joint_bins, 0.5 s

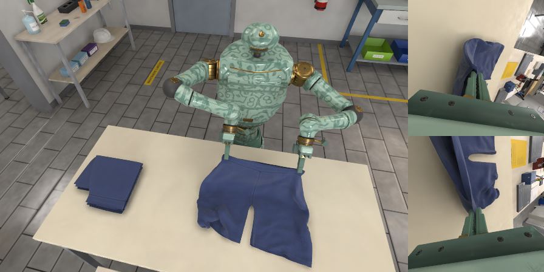R joints 116 30 -111 120 -147 91 -15, 517 -107 192, 58 -4 -81, 81 -6 59, 4. L joints 75 51 -63 120 82 -102 -2, 550 223 188, 58 -4 -82, 81 -7 58, 3. Torso joints 292. Base. Camera 1198 -98 1106, -65 -11 -75, -13 99 -3

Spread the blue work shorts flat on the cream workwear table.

121 128 127 135 130 130 134 2 122 133 123 136 132 126 134 3 128 128 128 128
